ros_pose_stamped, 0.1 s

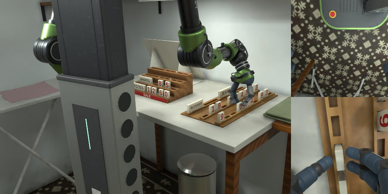R 469 -293 917, -11 8 -99, 22 97 5, 19, tips 0 -19 145, 12 17 146, -12 17 147. L 92 221 773, 2 0 -100, -100 9 -3, 126, tips 0 75 145, 12 -74 147, -12 -74 147. Base. Camera -772 -704 1398, 75 57 -33, 59 -81 -7
right_pose: {position: {x: 0.4690, y: -0.2930, z: 0.9174}, orientation: {x: -0.108, y: -0.992, z: -0.032, w: 0.059}}
right_gripper: {position: 0.0189}
right_thumb: {thumb_x: 0.0000, thumb_y: -0.0187, thumb_z: 0.1452}
right_index: {index_x: 0.0115, index_y: 0.0175, index_z: 0.1463}
right_middle: {middle_x: -0.0115, middle_y: 0.0172, middle_z: 0.1465}
left_pose: {position: {x: 0.0919, y: 0.2209, z: 0.7729}, orientation: {x: -0.673, y: 0.739, z: -0.010, w: 0.008}}
left_gripper: {position: 0.1261}
left_thumb: {thumb_x: 0.0000, thumb_y: 0.0752, thumb_z: 0.1454}
left_index: {index_x: 0.0115, index_y: -0.0741, index_z: 0.1465}
left_middle: {middle_x: -0.0115, middle_y: -0.0741, middle_z: 0.1465}
base: {forward: 0.0000, left: 0.0000, turn_left: 0.000}

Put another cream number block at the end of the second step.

right_pose: {position: {x: 0.4689, y: -0.2926, z: 0.9108}, orientation: {x: -0.108, y: -0.992, z: -0.032, w: 0.058}}
right_gripper: {position: 0.0115}
right_thumb: {thumb_x: 0.0000, thumb_y: -0.0147, thumb_z: 0.1452}
right_index: {index_x: 0.0115, index_y: 0.0135, index_z: 0.1463}
right_middle: {middle_x: -0.0115, middle_y: 0.0122, middle_z: 0.1465}
left_pose: {position: {x: 0.0917, y: 0.2209, z: 0.7730}, orientation: {x: -0.673, y: 0.739, z: -0.010, w: 0.007}}
